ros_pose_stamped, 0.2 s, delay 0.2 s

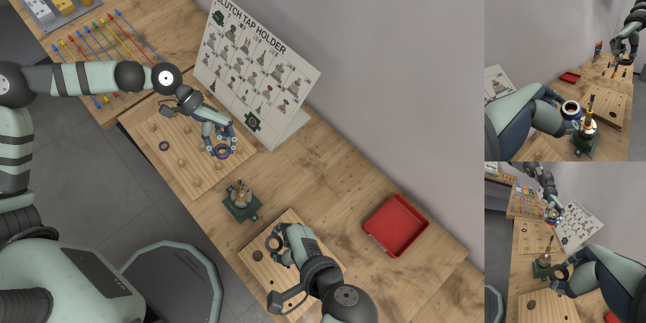R 403 -253 270, -25 37 -90, 83 56 0, 17, tips 13 19 104, 13 60 106, 5 38 53, -8 37 47. L 499 -28 237, -48 -52 -70, -73 68 0, 18, tips 12 -18 104, 13 -59 105, 6 -38 53, -8 -36 46. Base. Camera 325 -253 847, 28 26 -93, 63 -77 -3
right_pose: {position: {x: 0.4027, y: -0.2530, z: 0.2697}, orientation: {x: -0.457, y: -0.860, z: -0.108, w: 0.202}}
right_gripper: {position: 0.0167}
right_thumb: {thumb_x: 0.0129, thumb_y: 0.0194, thumb_z: 0.1044}
right_index: {index_x: 0.0131, index_y: 0.0596, index_z: 0.1055}
right_middle: {middle_x: 0.0052, middle_y: 0.0379, middle_z: 0.0528}
right_ring: {ring_x: -0.0083, ring_y: 0.0366, ring_z: 0.0465}
left_pose: {position: {x: 0.4995, y: -0.0282, z: 0.2374}, orientation: {x: 0.369, y: -0.846, z: 0.155, w: 0.353}}
left_gripper: {position: 0.0177}
left_thumb: {thumb_x: 0.0125, thumb_y: -0.0179, thumb_z: 0.1042}
left_index: {index_x: 0.0129, index_y: -0.0587, index_z: 0.1054}
left_middle: {middle_x: 0.0056, middle_y: -0.0379, middle_z: 0.0526}
left_ring: {ring_x: -0.0083, ring_y: -0.0359, ring_z: 0.0464}
base: {forward: 0.0000, left: 0.0000, turn_left: 0.000}

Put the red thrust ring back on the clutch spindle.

right_pose: {position: {x: 0.4027, y: -0.2532, z: 0.2697}, orientation: {x: -0.457, y: -0.860, z: -0.108, w: 0.202}}
right_gripper: {position: 0.0022}
right_thumb: {thumb_x: 0.0151, thumb_y: 0.0394, thumb_z: 0.0984}
right_index: {index_x: 0.0160, index_y: 0.0392, index_z: 0.0991}
right_middle: {middle_x: 0.0052, middle_y: 0.0380, middle_z: 0.0527}
left_pose: {position: {x: 0.4777, y: -0.0937, z: 0.2588}, orientation: {x: 0.369, y: -0.845, z: 0.156, w: 0.353}}
left_gripper: {position: 0.0023}
left_thumb: {thumb_x: 0.0137, thumb_y: -0.0360, thumb_z: 0.0993}
left_index: {index_x: 0.0155, index_y: -0.0401, index_z: 0.1001}
left_middle: {middle_x: 0.0057, middle_y: -0.0379, middle_z: 0.0525}
left_ring: {ring_x: -0.0083, ring_y: -0.0360, ring_z: 0.0463}
base: {forward: -0.0001, left: 0.0002, turn_left: 0.000}
